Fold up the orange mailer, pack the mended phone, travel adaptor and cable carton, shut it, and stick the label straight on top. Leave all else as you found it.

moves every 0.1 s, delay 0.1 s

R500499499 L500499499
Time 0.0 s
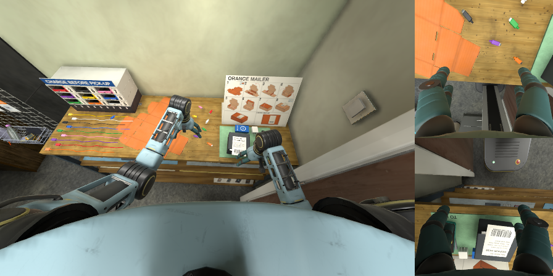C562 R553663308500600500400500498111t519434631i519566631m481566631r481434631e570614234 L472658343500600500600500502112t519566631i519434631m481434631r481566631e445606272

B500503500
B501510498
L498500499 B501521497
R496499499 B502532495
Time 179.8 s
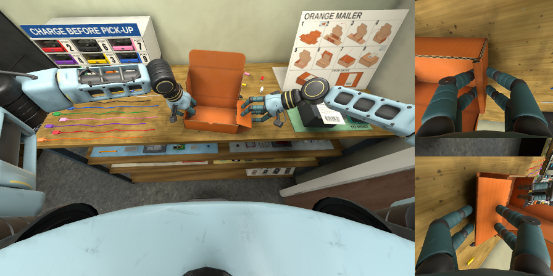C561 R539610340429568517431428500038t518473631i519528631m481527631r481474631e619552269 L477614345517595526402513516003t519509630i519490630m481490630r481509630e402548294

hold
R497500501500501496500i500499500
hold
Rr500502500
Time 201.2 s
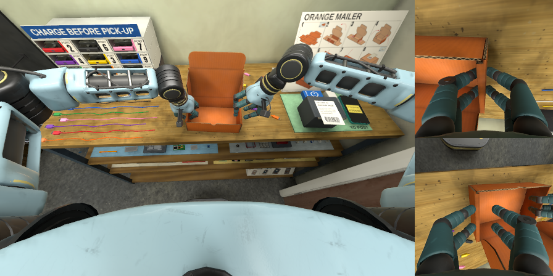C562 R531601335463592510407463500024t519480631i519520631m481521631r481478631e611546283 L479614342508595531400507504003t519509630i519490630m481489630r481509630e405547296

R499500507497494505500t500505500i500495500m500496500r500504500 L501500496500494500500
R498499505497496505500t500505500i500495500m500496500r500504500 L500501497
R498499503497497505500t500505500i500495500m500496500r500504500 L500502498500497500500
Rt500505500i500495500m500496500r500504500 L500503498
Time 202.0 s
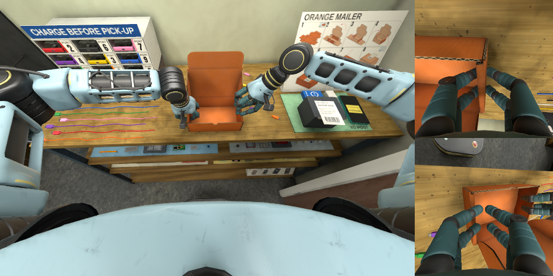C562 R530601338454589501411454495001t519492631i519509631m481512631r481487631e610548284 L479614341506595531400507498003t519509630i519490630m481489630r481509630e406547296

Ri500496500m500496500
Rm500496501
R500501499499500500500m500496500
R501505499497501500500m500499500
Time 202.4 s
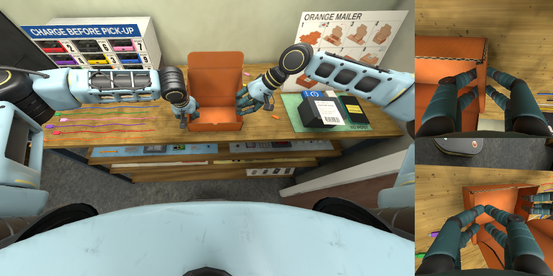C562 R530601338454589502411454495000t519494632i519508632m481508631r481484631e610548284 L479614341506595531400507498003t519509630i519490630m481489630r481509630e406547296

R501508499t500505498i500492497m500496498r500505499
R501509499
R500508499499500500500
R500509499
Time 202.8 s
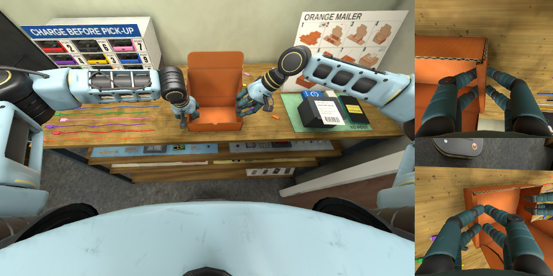C562 R530604338454589500411454497000t519495632i519507632m481504630r481489630e610549284 L479614341506595531400507498003t519509630i519490630m481489630r481509630e406547296

R499509499
R498510499t500511494i500481490m500488493r500510496
R498510499t500518489i500470481m500477485r500520489
Rt500520487i500466476m500473481r500524486
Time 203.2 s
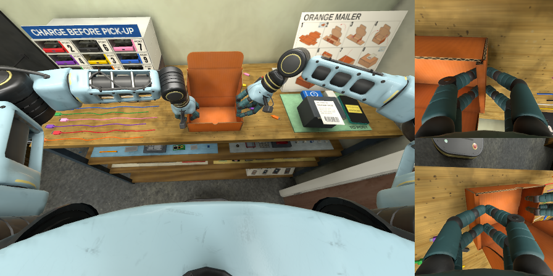C561 R531605339454589499411454497000t519498630i519508632m481504629r481493627e610550285 L479615342506595531400507498003t519509630i519490630m481489630r481509630e406547297

Rr500522487
hold
R498506499t499518489
hold
Lt499486493i500520491m500525486r500477487
R499502499t500518489 L500501499t500495498i500507497m500509496r500492496
R499499499 L501499500t500501500i500499500m500499500r500501500
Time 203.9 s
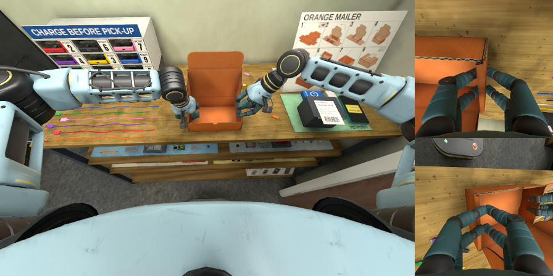C561 R531605339454589499411454498000t519499629i519508632m481504629r481495626e610550285 L479614342506595531400507498004t519509630i519490630m481489630r481509630e406547297

R499498499 Lt500503500i500497500m500497500r500503500
Lt500504500i500495500m500495500r500504500
L500499499501500500500t500518500i500482500m500482500r500519499
Lt500519500i500484501m500485501r500519500
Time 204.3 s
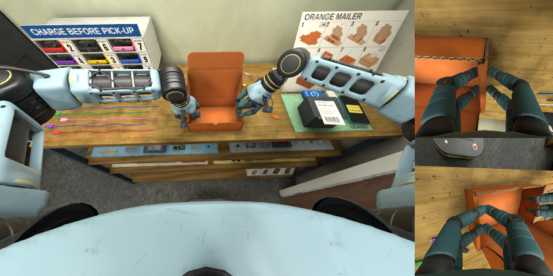C562 R531605338454589499411454498000t519498629i519507632m481504629r481494627e610550284 L480614341506595531400507498012t519514630i519486630m481485630r481514631e406547296

Lt500512501r500513500
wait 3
Rt500516491i500469480m500477485r500518490 Lm500499500
Rt500510494i500478487m500486491r500509495
Rt500503498i500488494m500495497r500499500 L498499498
Rt500499499i500495497m500502500r500494502
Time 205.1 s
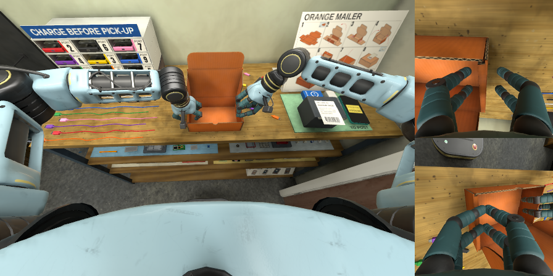C562 R531605338454589499411454497000t519497630i519507632m481504629r481494627e610550284 L480614341506595531400507498042t519529631i519471631m481471631r481529631e406547296

Rt500504498i500490495m500496498r500499500
Rt500513493i500477487m500483490r500512494 L500500499
Rt500520488i500468477m500473481r500523486
hold
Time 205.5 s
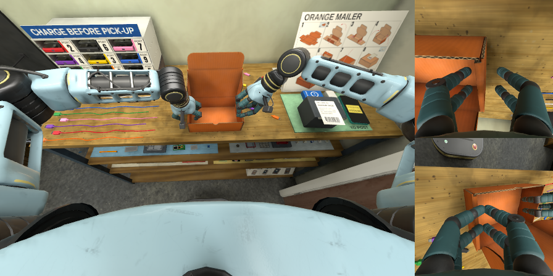C562 R531605338454589499411454497000t519496630i519507631m481504629r481492627e610550284 L479614341506595531400507498042t519529631i519471631m481471631r481529631e406547296

Ri500468478m500475483r500522487 L500498499
Rt499519489 L499489498
Rr500522487 L499478496499500499500t500495500i500505500m500505500r500495500
Rt500520489i500467478m500475483 L499469495494502492500
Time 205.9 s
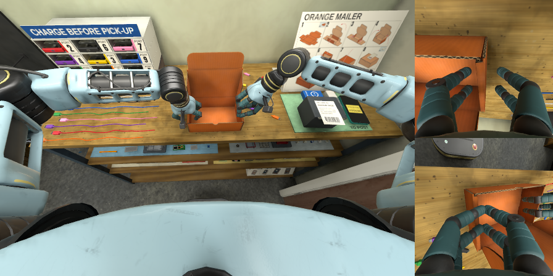C562 R531605338454589499411454497000t519497629i519506631m481503628r481493627e610550284 L479613341506595531400507498042t519529631i519471631m481471631r481529631e406547296

L499466494488505484500t500494500m500505500
Rt500516491i500471481m500478486r500519490 L498469494485505479500t500494500i500505500m500505500r500496500
Rt500510495i500479488m500487493r500510496 L499475494487505480500t500494500i500504500m500505500r500496500
Rt500503498i500489494m500497498r500501500 L500486495490503485500t500494500i500504500m500505500r500496500
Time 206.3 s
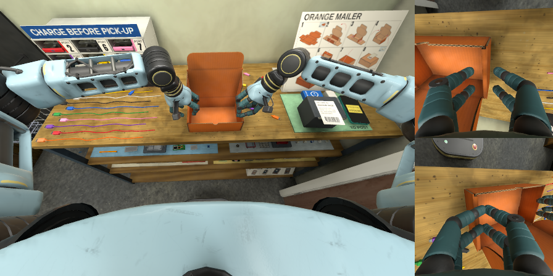C562 R531605338454589499411454497000t519497629i519507632m481503629r481493627e610550284 L479603339520596521402521500030t519523631i519476631m481477631r481524631e400545293

Rt500499500i500496498m500503501r500494502 L502494496494502490500t500494500i500504500m500505500r500496500
L502500497495500493500t500494500i500504500m500505500r500496500
Rt500504498i500490495m500496498r500500499 L503502497495500494500t500494500i500504500m500505500r500496500
Rt500513493i500478487m500483490r500512494 L503503497495500494500t500494499i500504500m500505500r500496500
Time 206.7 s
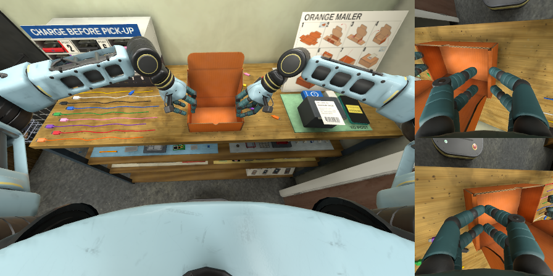C562 R531605338454589499411454497000t519495630i519507632m481506630r481492628e610550284 L480599338534593511406535500018t519515631i519481631m481482631r481519631e397547290

Rt500520488i500468477m500473481r500523486 L503503497495501494500t500494499i500504500m500505500r500496500
Rm500475483r500522487 L502503497496501494500t500495500i500504500m500505500r500496500
L502503497496500494500t500496500i500504500m500505500r500496500
Rt500498502i500499500m500502503r500495504 L501502497496500495500t500496500i500504500m500505500r500496500
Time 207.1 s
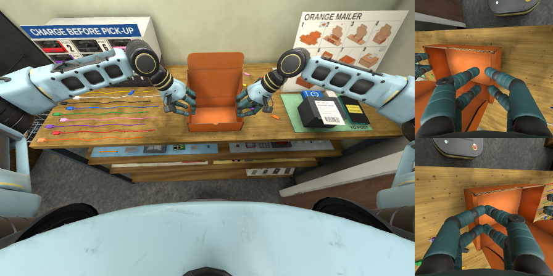C562 R531605338454589499411454497000t519497629i519506631m481503628r481493627e610550284 L481600337541591506409541498006t519508631i519486631m481488631r481515631e396549289

L501503497497500496500i500504500m500505500r500496500
R500500499t500499502i500498500r500496504 L501504498i500504500m500505500r500501500
Rt500501501m500499501r500499503 L501506498i500504500e501500501
Ri500496499m500498500r500500502e499497502 L500508499i500505500
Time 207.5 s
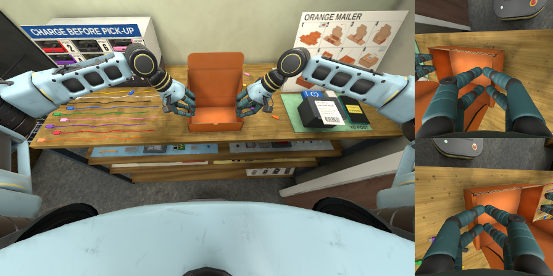C562 R531604338454589499411454497000t519495631i519508632m481506631r481492629e610550284 L482602336545589502411546497000t519504631i519490631m481494631r481511631e396551289

Rr500501502 L500508499t500498499i500503499m500503499r500497499
Rr500501502 L500508500t500497499i500505498m500504498r500494499
Rr500502502 L500508499m500504498r500496499
Rt500503498i500491496m500492496r500502499 L500508499t500496499
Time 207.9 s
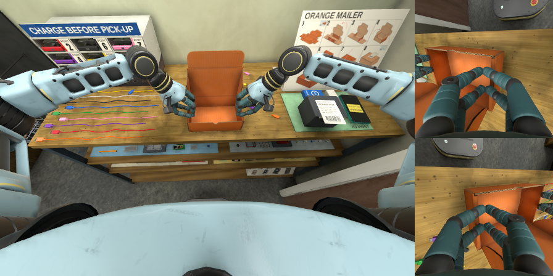C562 R531603338454589499411454498000t519496631i519509633m481507632r481494630e610547285 L482603336546589502411546497000t519505631i519491631m481496631r481509629e396550289

Rt500509496i500483492m500483492r500510495 L500508499t500493497i500510495m500510495r500494498
Rt500515491i500474485m500475485r500519488 L501508499t500487492i500522488m500522487r500484492
Rt500520488i500467478m500467478r500526482 Lt500481488i500532479m500531478r500475485
Rm500469479r500525483
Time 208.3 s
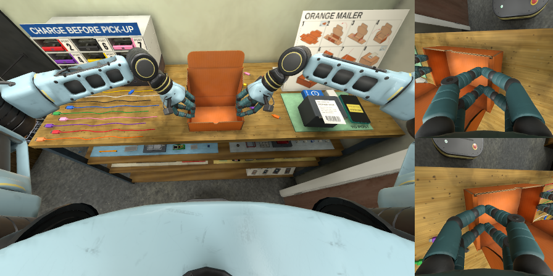C561 R531604338454589499411454497000t519497631i519507632m481506632r481495630e610548285 L482604336546589503411546497000t519501630i519491631m481495631r481505627e396551289

Rt499519488i500466477m500467477r500527482 Lm500531478
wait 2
Rt500519488
Lr500478487
Rt500514492i500474484m500475484r500519488 L502506499499500502500
Rt500507496i500483491m500484491r500510494 L503507499499500504500
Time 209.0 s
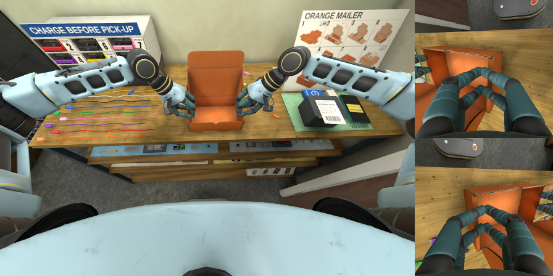C561 R531604338454589499411454497000t519498630i519507632m481505632r481496629e610548285 L482604336546589503411546497000t519500629i519491631m481495631r481503626e396551289

Rt500500499i500493497m500495497r500500499 L504508499499500505500
Rt500500499i500495497m500496497r500499499 L504508499499500506500
Rt500500499r500499499 L503508499
Rt500508495i500483490m500484491r500510494
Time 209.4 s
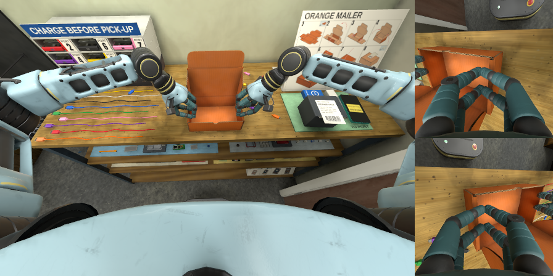C561 R531604338454589499411454497000t519495630i519507632m481506631r481494629e610548285 L483605337541591502409541496000t519500629i519491631m481494632r481502626e398550291

Rt500516491i500472482m500473483r500522487
Rt500520488i500468478m500469478r500527483
hold
Rt500519489
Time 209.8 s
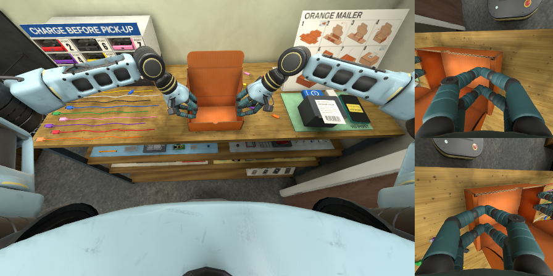C561 R531604338454589499411454497000t519497629i519506631m481505630r481495628e610548285 L483605337539592502408539496000t519500629i519491631m481494632r481502626e398550292

L499507499
Ri500468478m500469478 L499509499
Rt500519489 L499510499
Rt500520489i500467478r500527483 L499511499
L499511499
Rt500514493i500475485m500476486r500519490 Lm500533477
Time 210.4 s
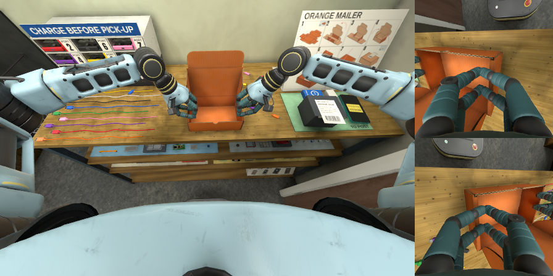C561 R531604339454589499411454497000t519497629i519507631m481505630r481495628e609548285 L483605337539592502408539496000t519499628i519490631m481494632r481501625e398550292

Rt500507496i500484491m500485492r500510495
Rt500500499i500494497m500495498r500499500
Rt500499500i500496498m500496498r500498500
Rt500504498i500490495m500490495r500504498
Rt500513494i500478487m500478487r500517491
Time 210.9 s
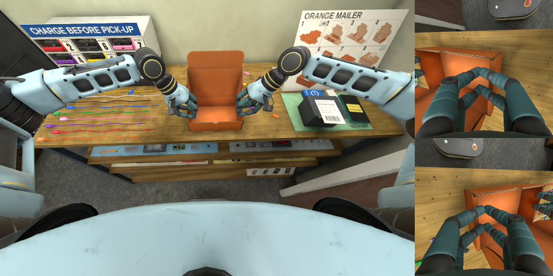C561 R531604339454589499411454497000t519495630i519507631m481506631r481494629e609548285 L483606337539592502408539496000t519499628i519490631m481494632r481501625e399550292

Rt500520489i500468478m500469478r500527483 L499506499
Ri500468478m500469478 L499499499500501498500
R500497500t500519489r500526483 L498491499500501496500
R500490498500499500500 L497482498r500481488
R501483496t500516491i500471481m500472481r500523486 L496476496t500485491i500531480m500531478r500482489e494489496
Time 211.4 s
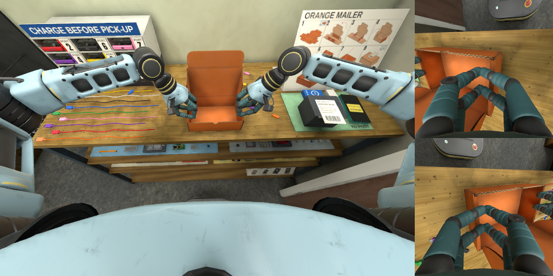C562 R531604338454589499411454497000t519497629i519507631m481505631r481495628e609547285 L483605336541591501409541496000t519500629i519490631m481494632r481501626e398550291

R502482495501499499500t500496501i500492496m500493496r500503499 L497477494t500496496i500519489m500518488r500493496
R503484494502500498500t500471505i500527503m500529503r500470505 L497481493502503500500t500511501i500500497m500498497r500509503
R502486494503500497500t500457503i500541501m500545501r500459504 L496482492506510500500t500518502i500490500m500488499r500517505
R503486493503500496500i500541501m500541501r500457501 L493483491510518499500m500488500r500516505
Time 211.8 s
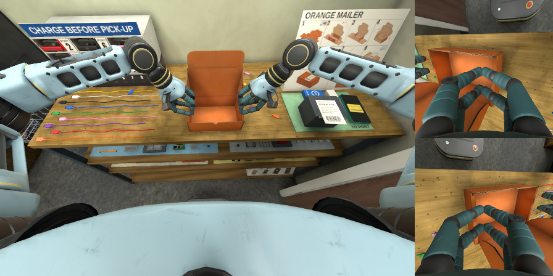C562 R532598337455589499411455496003t519489631i519509631m481509631r481491630e611546283 L482598335542591502410542497000t519504629i519492630m481493631r481503626e396547289

R503486492503500496500t500476497i500528497m500527497 L490484488513526499500
R505487490503500496500i500513498r500487498 L487487487515530499500
R506490487503500496500 L486490486516532499500
R507491486503500496500 L485492485517532499500
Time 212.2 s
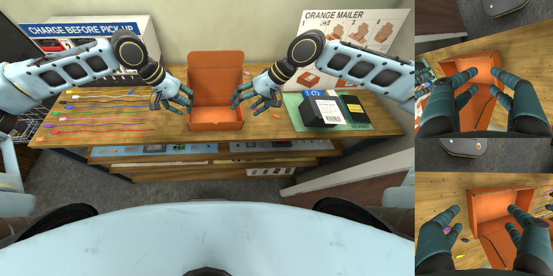C562 R533594335459591503409459495083t519450631i519550632m481549632r481450631e612544281 L479592332544590503413542526021t519519631i519482631m481482631r481518631e392546286

R507493486503500496500m500501500 L484493485517532499500e484500483
R507494486503500496500 L483493485517532500500e484498482
R507495485503500496500 L482494486517532500500
R508495485503501496500 L482495486517532500500
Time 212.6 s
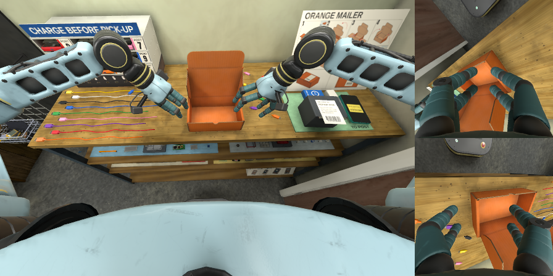C562 R535592331463593506407463494086t519448631i519551632m481552631r481449631e615543278 L474590327546589504430533564022t519519631i519481631m481481631r481519631e386547280

R508496484503501497500 L483495485516532499500
R508496485504500497500 L483495485516532499500
R508496485504500496500 L483495485517532499500
R508496485503500496500 L483495485516531499500
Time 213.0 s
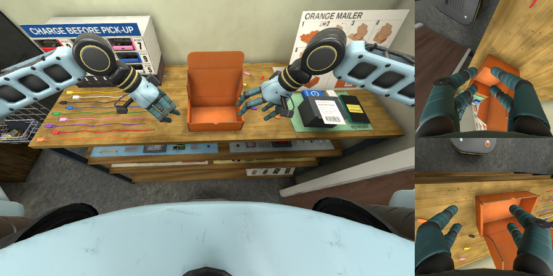C562 R538590326467594511406467493086t519448631i519551632m481552631r481449631e617542274 L468588322548587504459519589022t519519631i519481631m481481631r481519631e382548273

R508496485503501496500 L483495485514527500500
R508497485503500496500 L484495487511521500500
R507497487 L486496488507513500500
R505498490501500498500 L490497491
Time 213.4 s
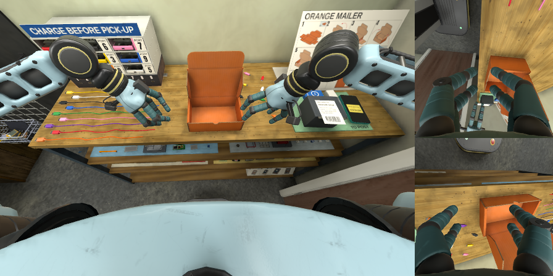C562 R541589321471595515404472492086t519448631i519551632m481552631r481449631e620542270 L462587318550587503490502600022t519519631i519481631m481481631r481519631e378548266

R503499494
L498499497
hold
hold
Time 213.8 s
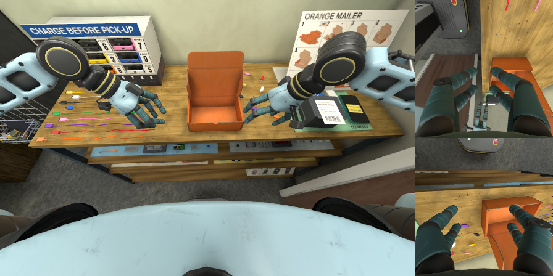C562 R542589319473595516404474492086t519448631i519551632m481552631r481449631e621542268 L460586316550586503496499600022t519519631i519481631m481481631r481519631e376548263

R500499499 B502498500
B509491500
B517483500
R503501502500500500500 B521479500
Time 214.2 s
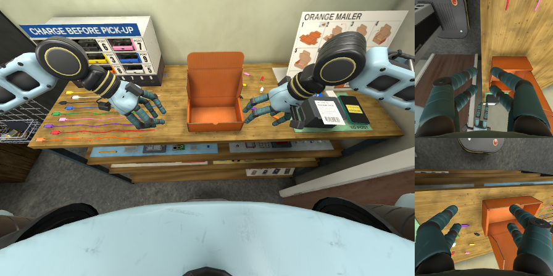C561 R543588320473595516404474492086t519448631i519551632m481552631r481449631e621542269 L460586316551586503496499600022t519519631i519481631m481481631r481519631e377548264

B516484500
hold
hold
hold
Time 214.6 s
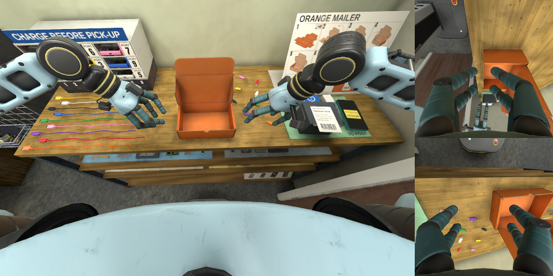C562 R542589318472595515404473492086t519448631i519551632m481552631r481449631e618542265 L459586315550587502496500600022t519519631i519481631m481481631r481519631e374548260

hold
hold
hold
hold
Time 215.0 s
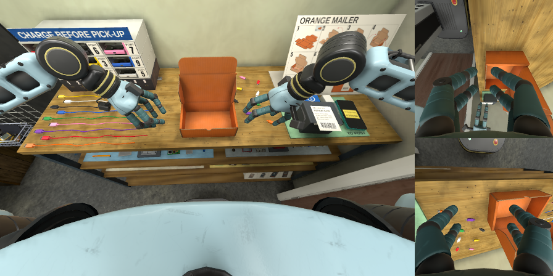C561 R543589319473595516404474492086t519448631i519551632m481552631r481449631e621542268 L460586316550586503496499600022t519519631i519481631m481481631r481519631e377548263

L499499497500500500500
hold
hold
hold
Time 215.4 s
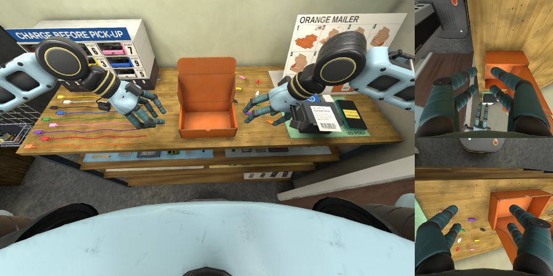C561 R542589319473595516404474492086t519448631i519551632m481552631r481449631e621542268 L460586316550586502496500600022t519519631i519481631m481481631r481519631e376548263

L501500500
hold
R507500500
R522501503
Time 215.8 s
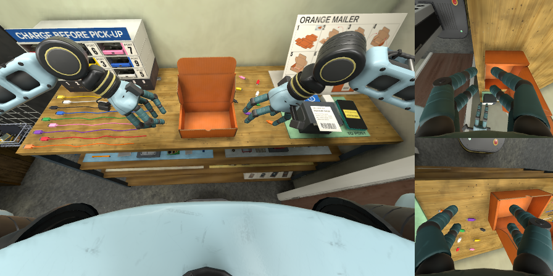C562 R542589319473595516404474492086t519448631i519551632m481552631r481449631e620542268 L460586316550586502496500600022t519519631i519481631m481481631r481519631e376548263

R539503507499501499500
R554504511498502497500
R563505513497502496500
R567505514497503495500
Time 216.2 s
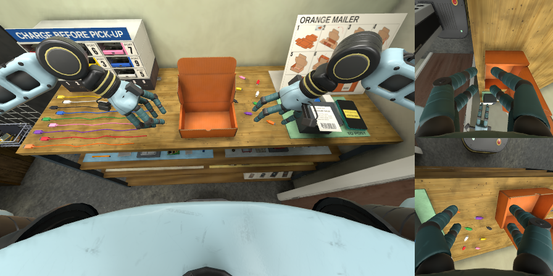C562 R553590322474595515404475493086t519448631i519551632m481552631r481449631e623544261 L460586316550586502496500600022t519519631i519481631m481481631r481519631e376548263

R568505514497503495500
R568505514497503494500
R568505514497503494500
R568505514497503494500
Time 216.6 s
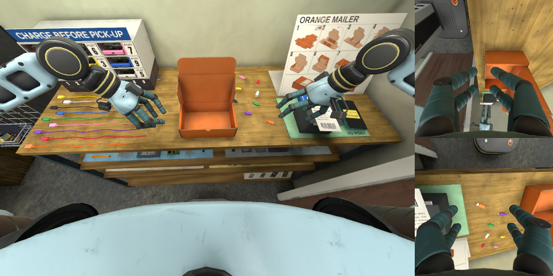C562 R575591327479597512402479496086t519448631i519551632m481552631r481449631e625545254 L460586316550586502496500600022t519519631i519481631m481481631r481519631e376548263

R568505513497503494500
R568505514497503494500
R568505514496504494500
R567505514496504493500
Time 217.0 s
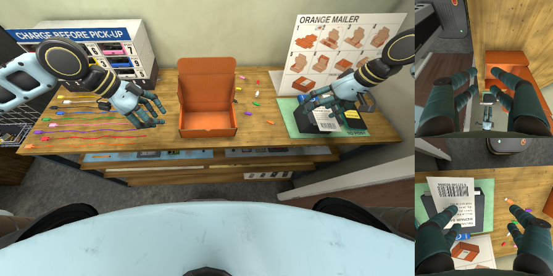C562 R598593332485598509401484500086t519448631i519551632m481552631r481449631e625546253 L460586316550586502496500600022t519519631i519481631m481481631r481519631e376548263

R567505514497504493500
R567505514497503493500e495496520 Le499500501
R568505514497503494500e492496525
R568505514497503494500e489495530
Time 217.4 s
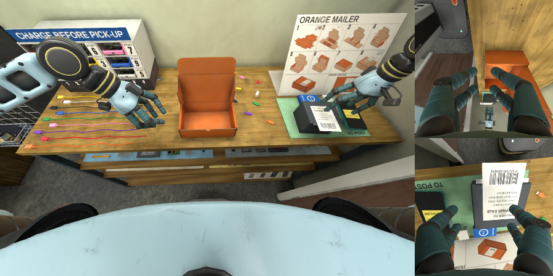C562 R621595337491599505401491505086t519448631i519551632m481552631r481449631e624546257 L460586316550586502496500600022t519519631i519481631m481481631r481519631e376548263

R567506514497503493500
R567508515497503493500
R557514513498503494500
R538522508
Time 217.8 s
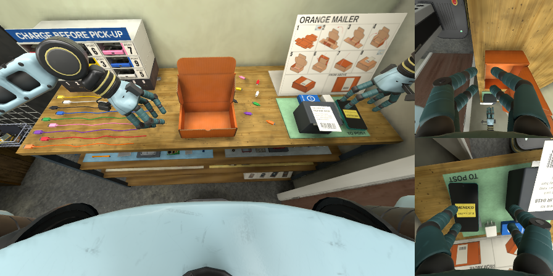C562 R644598342496600501400496508086t519448631i519551632m481552631r481449631e620545269 L460586316550586502496500600022t519519631i519481631m481481631r481519631e376548263

R520524504
R508517501500500497500
hold
hold
